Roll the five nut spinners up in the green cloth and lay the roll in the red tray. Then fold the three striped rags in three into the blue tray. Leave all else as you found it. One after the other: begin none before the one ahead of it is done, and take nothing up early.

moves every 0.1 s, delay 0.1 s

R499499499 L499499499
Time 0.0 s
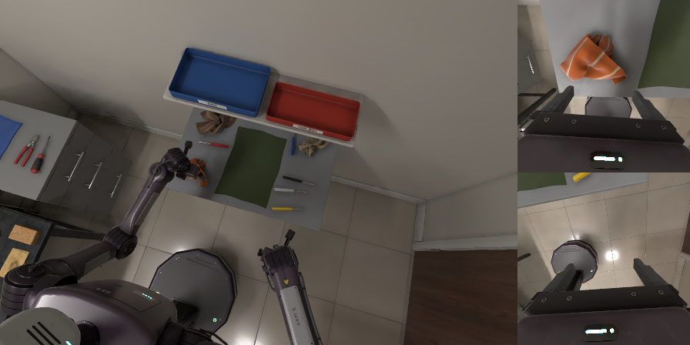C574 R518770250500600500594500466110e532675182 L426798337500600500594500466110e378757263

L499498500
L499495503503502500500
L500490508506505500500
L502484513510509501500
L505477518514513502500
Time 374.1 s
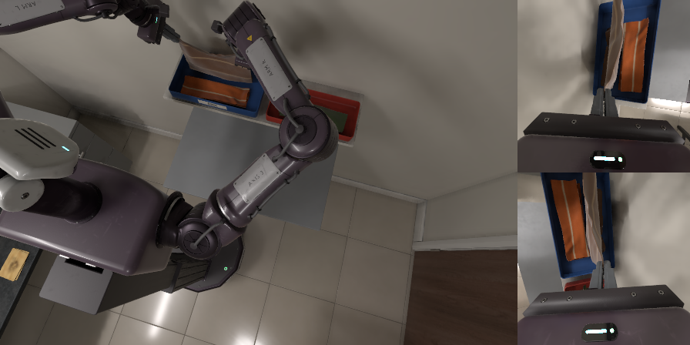C574 R491689403489592539526465590002e524620305 L436687420538590522474534409002e348614357

R499509496497500501500 L499509497498500500500
R499508497 L499509498498500500500
R499508499498500500500 L499508500498500501500
R500508500 L500507500
R500508501499500500500 L500507501499500500500
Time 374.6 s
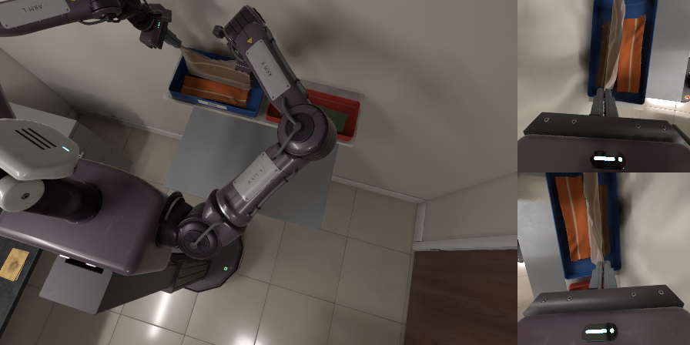C574 R490694402488593534526470592002e523621307 L436692419537591519474529408002e349616359

R500508501499500501500 L500507501499500500500
R500506501499500501500 L500507500
R500505501499500500500 L500506500499500500500
R500503500 L499503500
hold
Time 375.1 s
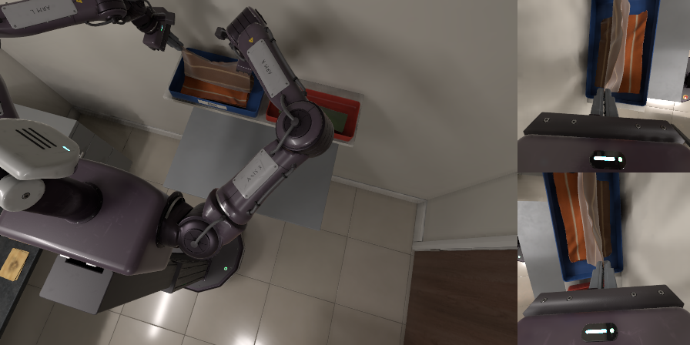C574 R491698404487594532526472592002e523623309 L437696420537591517474528407002e351618360

L499499498
hold
hold
hold
R501501503501500500500 L501501503501500500500
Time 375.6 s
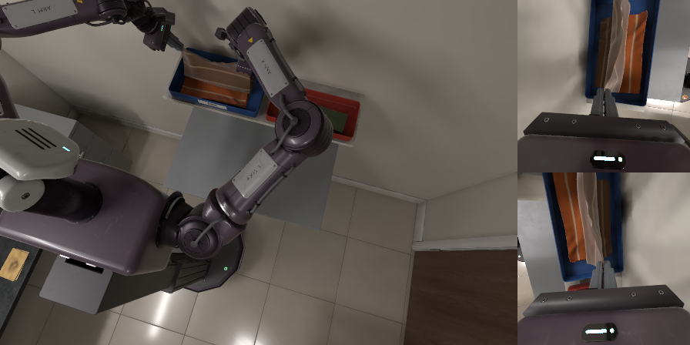C574 R491698404487594532526472592002e523623309 L436697420537591517474527407002e351618361

R502504506503500499500 L502503507503500500500e508501502
R502505508503500499500 L502505509503500499500e508502503
R503504508503500499500 L503504509503500499500e506505504
R503504508504500499500 L503504508504500499500e506508505
R503505507504500499500 L503504508504500499500e505510506
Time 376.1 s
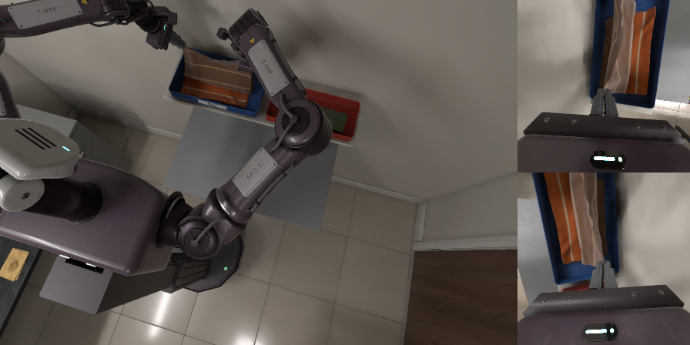C574 R492700408488593536526468591002e522624310 L438698424538590520474531409002e353619361

R502505507503500499500 L503504508503500499500e503511506
R502504507503500499500 L502505508503500499500e505510506
R502505507503500499500 L502506508503500499500e505509505
R502506507503500499500 L502506506503500499500
R502506506503500499500 L502506506503500499500
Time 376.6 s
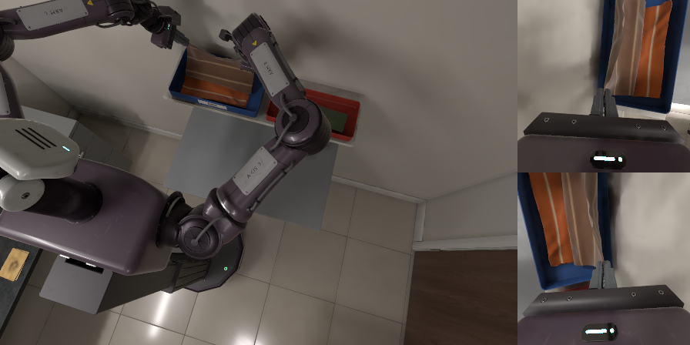C574 R494704412490590541525462589002e523627312 L440702429539588526475537411002e354623364

R502505505503500500500 L502506506503500499500
R502506505503501500500 L502506505
R501506505502500499500 L501506505502499499500
R501506505502500499500 L501506505503500499500
R501506505502500499500 L501507506503500499500
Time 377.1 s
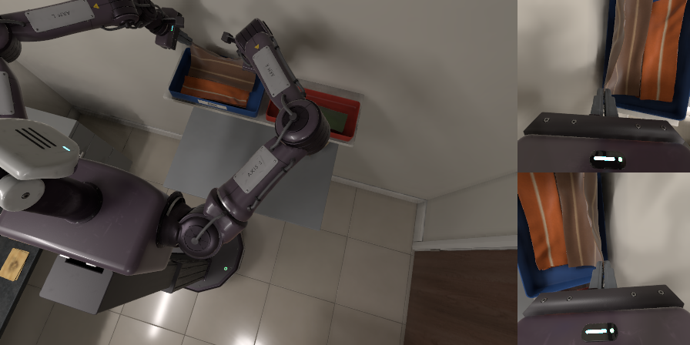C574 R495707416491589545525458587002e523629313 L441705433541586530476542412002e355626365

R502506505503500499500 L501506506
R502506505 L501506505502500499500
R502506505502500500500 L502506505503500499500
R501506505503500500500 L502507505503500500500
R501506504503500499500 L502506505502500500500
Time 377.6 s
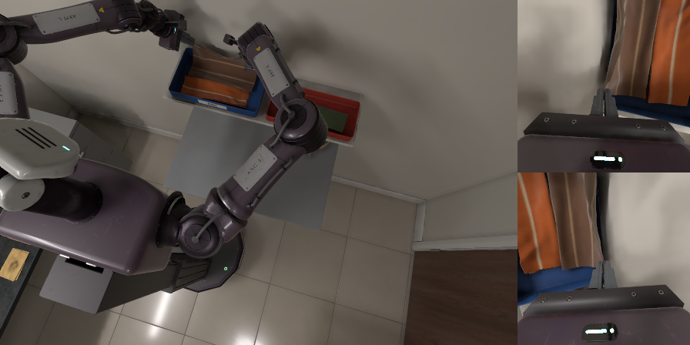C574 R497711420492587549524454585002e522632315 L442710437542584534476546414002e356629367

R502505504 L501505504502500499500
hold
hold
hold
hold
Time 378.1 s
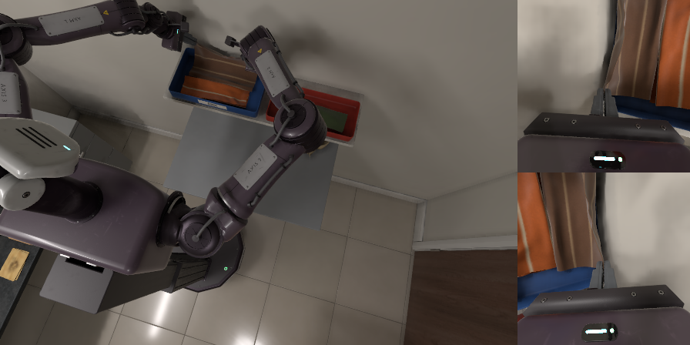C574 R497714422492586551524452584002e522634316 L443712439542583536476548416002e357631367

L500499499
hold
R499501499501500500500 L500501499501500500500
R499503499502500500500 L499504499
R499505499502500499500 L498506498502500499500
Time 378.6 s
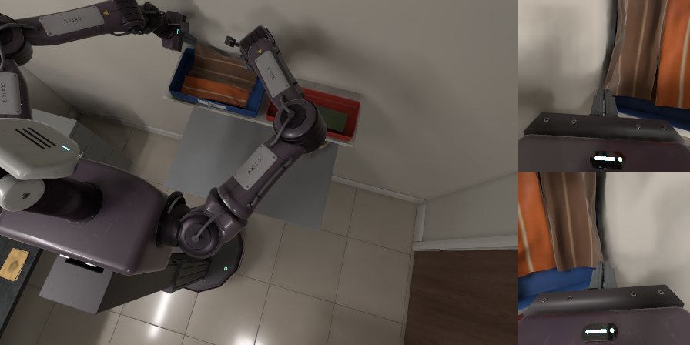C574 R497714422492585551524452584002e523634315 L443712439542583536476549416002e357631367

R500505499502500499500 L499506498503500499500
R499506499502500499500 L499506499
R500506499502500499500e498503503 L499507499502500500500
R500506499502500500500e498502503 L499507498502500499500
R499505499502500500500 L499506497
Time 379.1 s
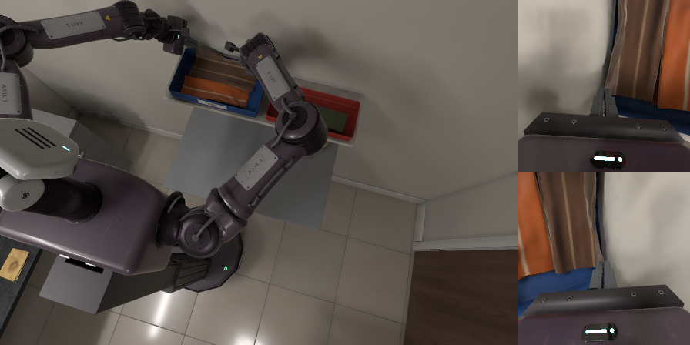C574 R497718422494584554523448582002e523635315 L443716439543581539477552418002e356633368

R499505497 L498505495
R498505495500500500500 L497505493499500501500
R498504493499500500500 L497504491497500501500
R498503492497500501500 L497503490496500501500
R498502491496500501500 L496502490496500501500
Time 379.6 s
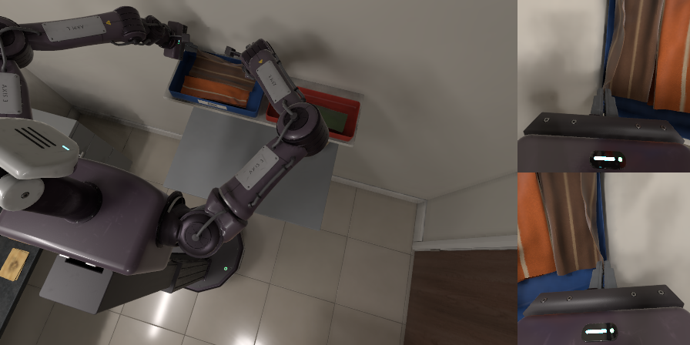C574 R497721421493583555523448582002e524636315 L443719437543582538477551417002e355634368

R497502491496500501500 L497502490496500501500
R496502491496500501500 L497503491496500501500
R497503491496500501500 L497505491495500501500
R497504491496500501500 L497505491495500502500
R497505492496500501500 L498505492496500502500
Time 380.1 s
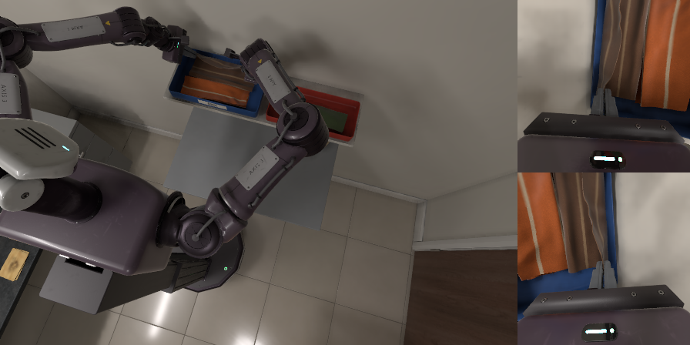C574 R496722417492587549525455586002e524636315 L441722432541586531476543413002e355635368

R498505492496500501500 L498506492496500501500e505509503
R498505493495500501500 L497506492496500501500
R497505493495500501500 L496506492495500501500
R497505493496500501500 L497506492495500501500
R498505493496500502500 L498506492496500501500
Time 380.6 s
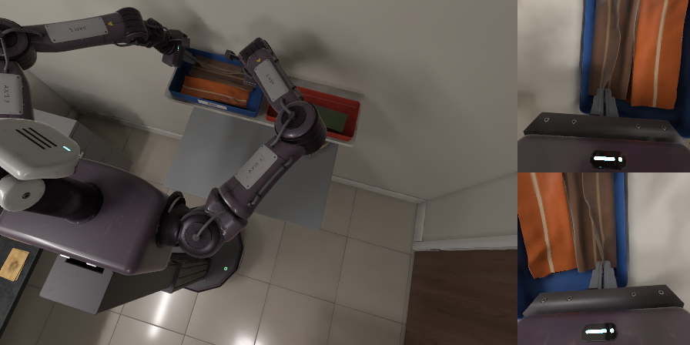C574 R495726413490591541525463589002e523637316 L440725429539589524475535410002e355637369

R498505493495500502500 L498505493496500501500
R498505493495500501500 L498505494496500501500
R498505493496500501500 L498505494496500501500
R498505494496500501500 L498505494496500502500
R498504494495500501500 L498505494496500502500
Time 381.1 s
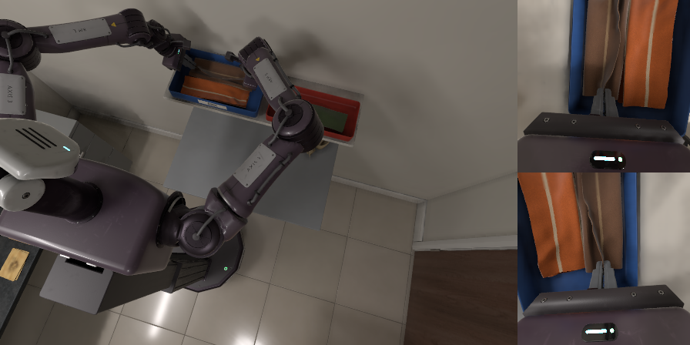C574 R494729410487593533526471592002e522638318 L439729426537591516474527407002e357638369

R498504494495500501500 L498505494497500501500
R499504495496500501500 L498505495497500501500
R499503495497500501500 L498503496
L498501497499500500500
R499499498
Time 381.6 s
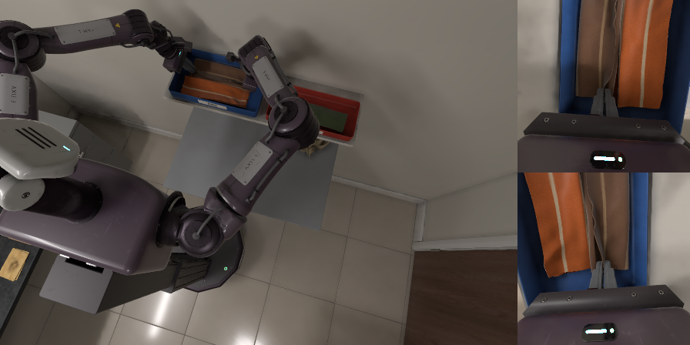C574 R493732408485595526527479594002e520639320 L439732424535593511473521406002e359639370

hold
hold
R499499498500500500516 L499499498500500500516
R499499497
L499498497
R499498497
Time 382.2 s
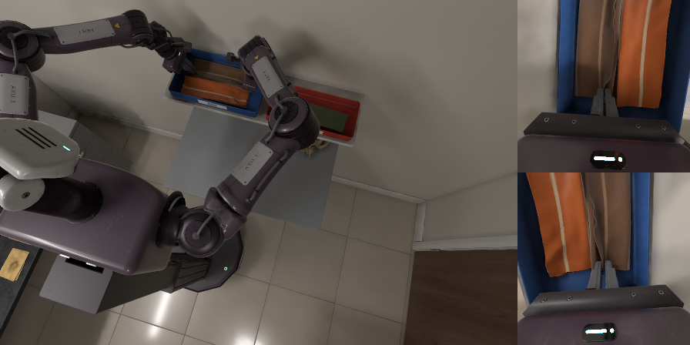C574 R493732408485596525527479594013e520639320 L438732423535593511473521406002e358639370

hold
L499499498
hold
hold
R499496497 L499496497
R499492495 L498492495
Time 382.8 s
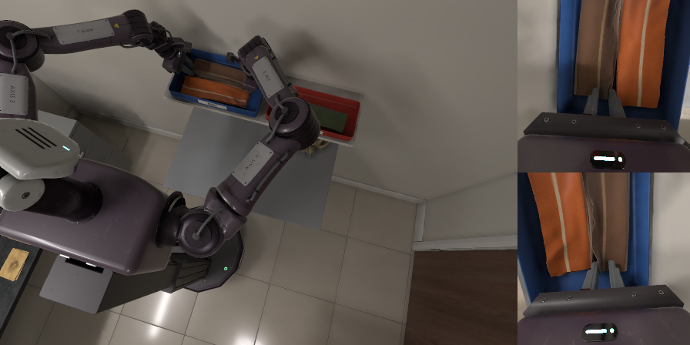C574 R493731408485596525527479594018e520639319 L438731423535593510473521406018e358639370

R498490494 L498490494
R498490494 L498490494
R498489494e498493499 L498489494
R499487494 L497487494
R498483493 L497483493
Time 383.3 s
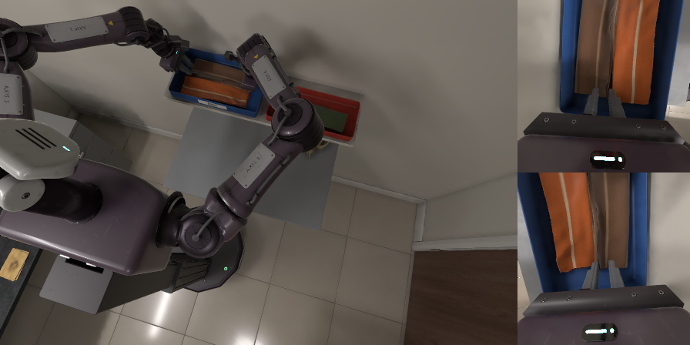C574 R492726405485595526527479594018e522636317 L438726420535593511474521406018e356636369

R498479491 L497479492
R498476490499500500500 L497476491499500500500
R498474490 L496475491e499486495
R498474491499500500500 L496475491499500501500e500486495
R498474491 L496474492499500501500e500489496
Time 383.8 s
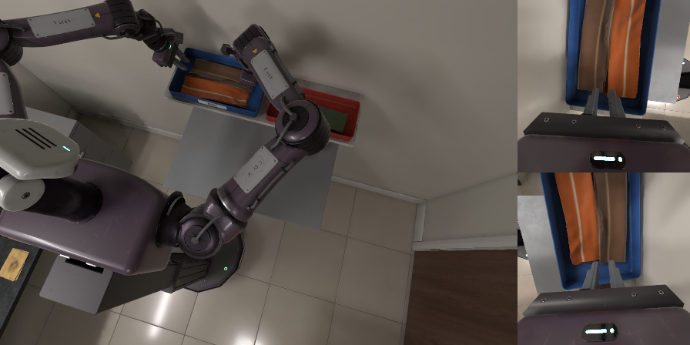C574 R492714401485596525527480594018e523630313 L436714417535593510474520406018e352630366

R498474491499500501500 L497474492e499489495
R498474491 L496475492499500500500
R498475491499500500500 L496475491
R498476491 L497475491499500500500
R498480493499500500500 L497480493
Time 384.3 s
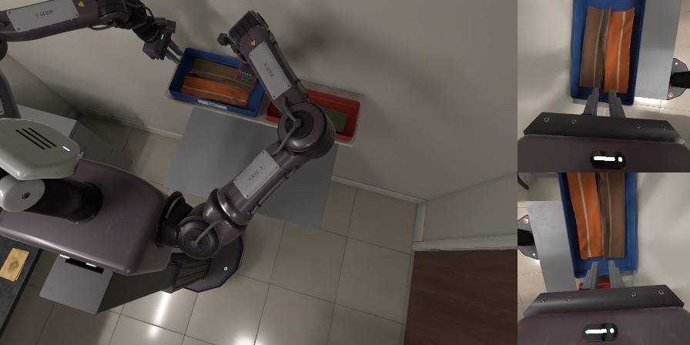C574 R491700397484596523527481594018e524624308 L435700413534593508474518405018e349624363

R498485494 L498486495
R499492497 L499493497
hold
hold
hold
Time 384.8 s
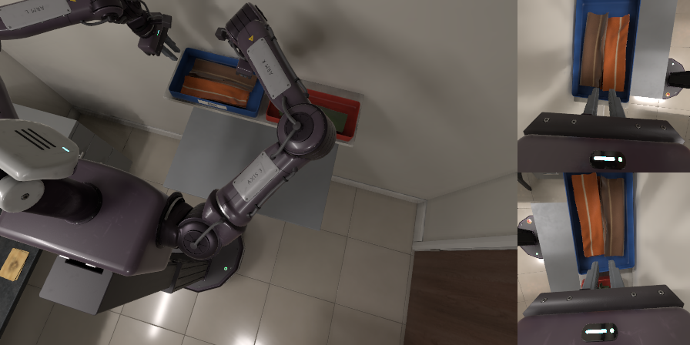C574 R491695395484596523527482595018e523621307 L434695411534594508474518405018e348621361

R502501493501499499522e500497498 L496499495499500499518
R506502486502497497500 L492500491498500498500
R510503480504496495500 L488500486498501496500
R514506475505495494500 L486501483498501495500
R518507471506494493500 L483502481497501495500
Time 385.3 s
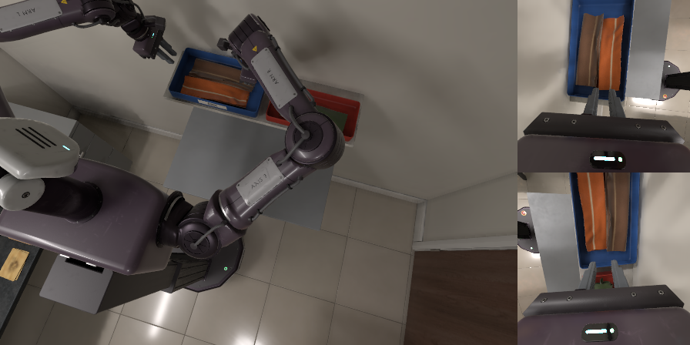C574 R494697389488596526522477595035e527620301 L430696407538592505473516405019e342622361

R520508469506493492500 L482503480497501495500
R520509468506493492500 L482503480497500494500e473510491
R519509468506493492500e520519468 L482502481496500494500e473510489
R519509467506492492500e519523467 L482502480496501494500e474512489
R519509468506492492500 L482503480497501494500e474514488
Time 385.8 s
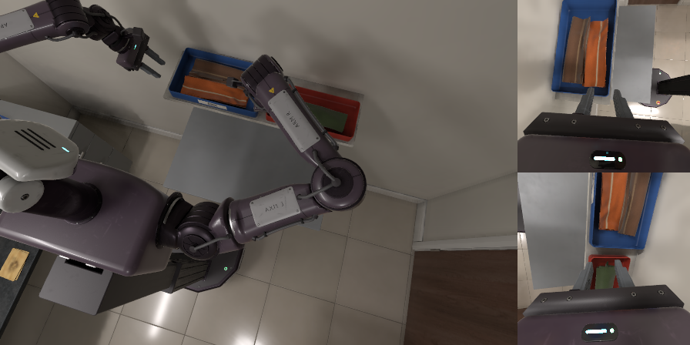C574 R505702373498593536505464593040e538627283 L421697397548588499474513404036e326628355

R519510469507493491500 L482503480497501494500e475514486
R519511470507492491500e512536461 L481504481496501494500
R520514473507491490500 L481507482496501493500
R519518477508491490500 L483509483496501493500
R517520482508491489500 L484512485496501493500
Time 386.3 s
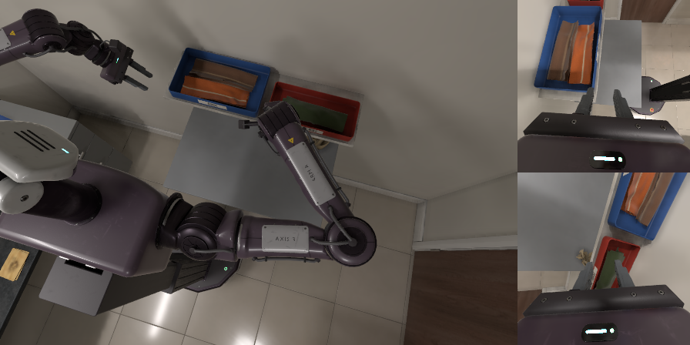C574 R516708357507587549482452586040e545645260 L411700387559581493474510404036e311636346

R516522487508491489500 L484514487496501493500
R515524490508490489500e490530461 L485516488496501493500
R514524493509490489500e485523462 L486517490496501492500
R514524494509491489500e484515465 L488518492496501492500
R512524495509490490500e486504468 L489519493496501493500
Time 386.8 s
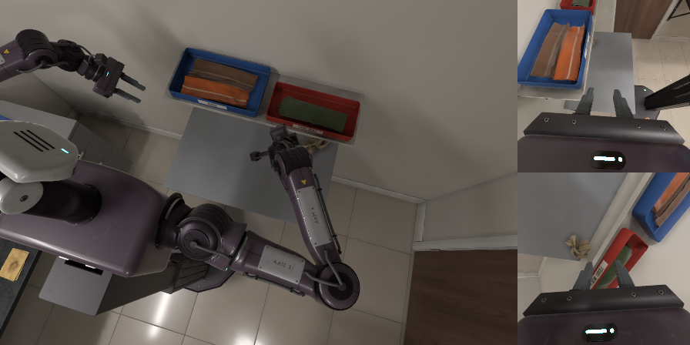C574 R525721351513576564457446573040e541664237 L403709381569571486474507404036e301646338

R513525495509490490500e488495476 L489520494496501493500
R514525496509490489500e494488486 L490520495496501493500
R513525496510490489500e499486495 L490520495496501493500
R512524496510490489500e505484506 L490520495496501494500
R512524496509490489500e509487517 L490520494496501494500e500511499
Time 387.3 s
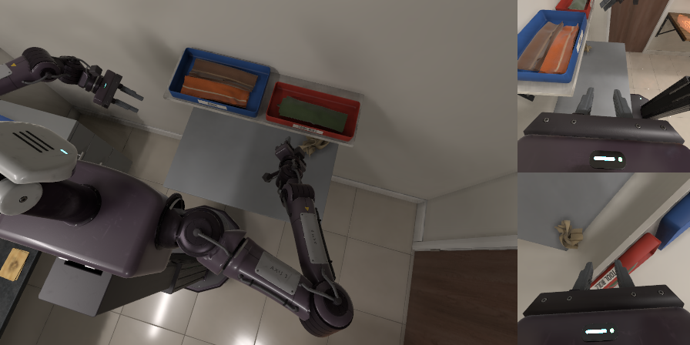C574 R532736349514561578435447554040e535661226 L398720378577560479472503404036e298652334

R511524496509490490500e512492523 L490520495497500493500
R510522495509491491500e512498525 L490519495497500493500
R509519496508493491500e512501526 L492515495497501494500
R506514497506494493500e509504522 L494512496498501496500
R504509498504496496500e505504515 L495508497498500497500
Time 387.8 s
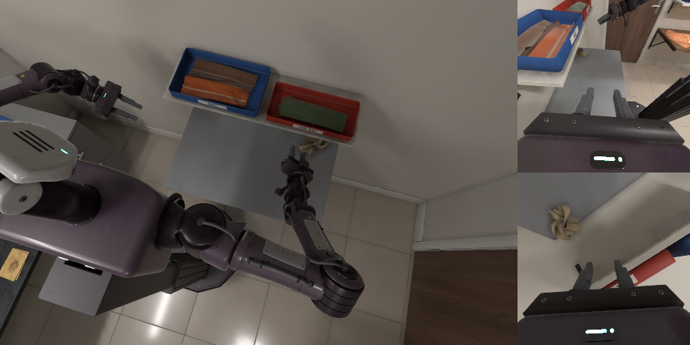C574 R538748347510547588418454534040e541657237 L393730376584549475471500404036e298656333

R502504498502498498500 L497503498
L499501498500500500500
hold
hold
L499499499
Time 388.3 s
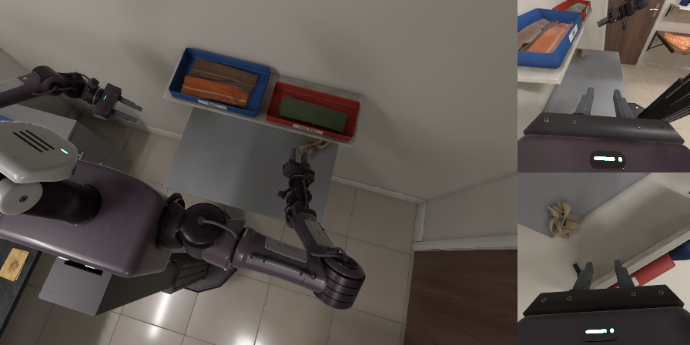C574 R539750347509544589416455531040e542658240 L392732376584547474471499404036e298657334

hold
hold
R500499500
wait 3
R499501499 L500501499
R499504499e501505502 L500505499e501507501
